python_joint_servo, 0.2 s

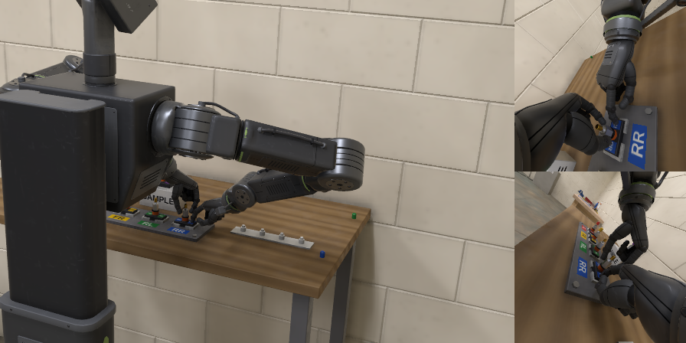R joints 70 64 -111 127 40 -17 21, 367 -108 876, 9 20 -97, 41 88 22, 0, tips 28 65 79, 24 92 101, 5 34 54, -8 32 49, -19 31 46. L joints 94 20 -122 126 32 -55 89, 379 -34 915, 0 0 -100, -74 67 0, 9, tips 11 -25 104, 16 -55 105, 6 -38 58, -9 -35 52, -18 -34 48. Torso joints 763. Base. Camera -1072 -769 1567, 89 33 -31, 36 -93 5
right.servo_j([1.224, 1.114, -1.932, 2.217, 0.701, -0.301, 0.365])
right.gripper.move(0.000)
right.move_thumb(0.028, 0.065, 0.079)
right.move_index(0.024, 0.092, 0.101)
right.move_middle(0.005, 0.034, 0.054)
right.move_ring(-0.008, 0.032, 0.049)
right.move_little(-0.019, 0.031, 0.046)
left.servo_j([1.642, 0.356, -2.125, 2.198, 0.553, -0.962, 1.551])
left.gripper.move(0.009)
left.move_thumb(0.011, -0.025, 0.104)
left.move_index(0.016, -0.055, 0.105)
left.move_middle(0.006, -0.038, 0.058)
left.move_ring(-0.009, -0.035, 0.052)
left.move_little(-0.018, -0.034, 0.048)
torso.move(0.763)
base.move(0.000, 0.000, 0.000)

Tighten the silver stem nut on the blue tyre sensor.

right.servo_j([1.226, 1.109, -1.936, 2.213, 0.704, -0.314, 0.364])
right.move_index(0.023, 0.084, 0.103)
right.move_middle(0.005, 0.033, 0.055)
right.move_ring(-0.008, 0.032, 0.050)
right.move_little(-0.018, 0.031, 0.046)
left.servo_j([1.643, 0.355, -2.124, 2.197, 0.555, -0.961, 1.550])
left.gripper.move(0.000)
left.move_thumb(0.015, -0.033, 0.102)
left.move_index(0.014, -0.047, 0.103)
left.move_ring(-0.009, -0.035, 0.051)
left.move_little(-0.018, -0.034, 0.047)
